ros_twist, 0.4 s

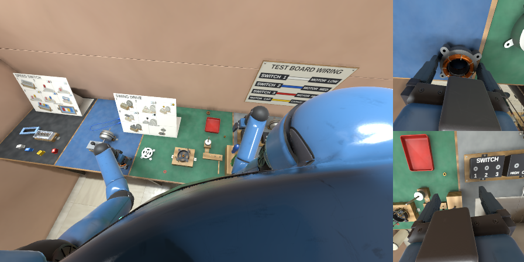R 347 -436 1048, 19 -8 -98, -40 -92 0, 94. L 508 332 869, 0 0 -100, -60 -80 0, 94. Base. Camera 91 -25 1740, 45 -19 -87, -39 -92 0

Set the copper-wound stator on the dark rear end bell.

right_twist: {linear: {x: 0.000, y: 0.000, z: 0.000}, angular: {x: 0.00, y: 0.00, z: 0.00}}
right_gripper: {position: 0.094}
left_twist: {linear: {x: 0.001, y: 0.000, z: 0.000}, angular: {x: 0.00, y: 0.00, z: 0.00}}
left_gripper: {position: 0.054}
cmd_vel: {linear: {x: 0.000, y: 0.000}, angular: {z: 0.000}}
